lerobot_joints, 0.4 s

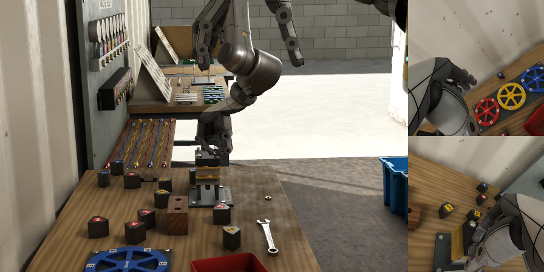R joints 101 45 -120 119 -129 69 -44, 529 -189 978, 0 0 -100, 88 -47 0, 0, tips 18 39 123, 19 62 124, 7 47 71, -11 45 63. L joints 84 102 -66 122 -92 67 -136, 499 343 1266, 0 0 -100, -100 0 0, 104, tips 9 10 133, 25 -112 135, 6 -113 135, -11 -113 131. Torso joints 834. Base. Camera 571 1071 1349, -1 -97 -25, -100 2 -2
{"right_j1.pos": 100.6, "right_j2.pos": 45.3, "right_j3.pos": -120.1, "right_j4.pos": 118.6, "right_j5.pos": -128.8, "right_j6.pos": 68.9, "right_j7.pos": -43.6, "right_grip.pos": 0, "right_thumb_x.pos": 17.7, "right_thumb_y.pos": 39.1, "right_thumb_z.pos": 122.6, "right_index_x.pos": 19.3, "right_index_y.pos": 61.7, "right_index_z.pos": 123.9, "right_middle_x.pos": 7.2, "right_middle_y.pos": 47.5, "right_middle_z.pos": 70.9, "right_ring_x.pos": -10.6, "right_ring_y.pos": 45.4, "right_ring_z.pos": 62.8, "left_j1.pos": 84.3, "left_j2.pos": 102.3, "left_j3.pos": -66.1, "left_j4.pos": 121.7, "left_j5.pos": -92.2, "left_j6.pos": 67.0, "left_j7.pos": -135.5, "left_grip.pos": 100, "left_thumb_x.pos": 8.8, "left_thumb_y.pos": 9.9, "left_thumb_z.pos": 133.1, "left_index_x.pos": 24.9, "left_index_y.pos": -112.5, "left_index_z.pos": 134.8, "left_middle_x.pos": 6.5, "left_middle_y.pos": -112.6, "left_middle_z.pos": 135.3, "left_ring_x.pos": -11.4, "left_ring_y.pos": -113.1, "left_ring_z.pos": 131.3, "t1.pos": 834.1, "forward.pos": 0.0, "left.pos": 0.0, "turn_left.pos": 0.0}

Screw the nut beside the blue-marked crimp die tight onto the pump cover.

{"right_j1.pos": 94.5, "right_j2.pos": 39.7, "right_j3.pos": -112.5, "right_j4.pos": 100.4, "right_j5.pos": -99.0, "right_j6.pos": 86.7, "right_j7.pos": -18.1, "right_grip.pos": 0, "right_thumb_x.pos": 18.7, "right_thumb_y.pos": 49.0, "right_thumb_z.pos": 118.7, "right_index_x.pos": 20.3, "right_index_y.pos": 54.2, "right_index_z.pos": 119.8, "right_middle_x.pos": 7.2, "right_middle_y.pos": 48.5, "right_middle_z.pos": 68.3, "right_ring_x.pos": -10.6, "right_ring_y.pos": 46.4, "right_ring_z.pos": 61.3, "left_j1.pos": 84.5, "left_j2.pos": 102.3, "left_j3.pos": -65.9, "left_j4.pos": 121.8, "left_j5.pos": -92.0, "left_j6.pos": 67.3, "left_j7.pos": -135.4, "left_grip.pos": 100, "left_thumb_x.pos": 8.8, "left_thumb_y.pos": 9.9, "left_thumb_z.pos": 133.1, "left_index_x.pos": 24.9, "left_index_y.pos": -112.5, "left_index_z.pos": 134.8, "left_middle_x.pos": 6.5, "left_middle_y.pos": -112.6, "left_middle_z.pos": 135.3, "left_ring_x.pos": -11.4, "left_ring_y.pos": -113.1, "left_ring_z.pos": 131.3, "t1.pos": 832.5, "forward.pos": 0.0, "left.pos": 0.0, "turn_left.pos": 0.0}
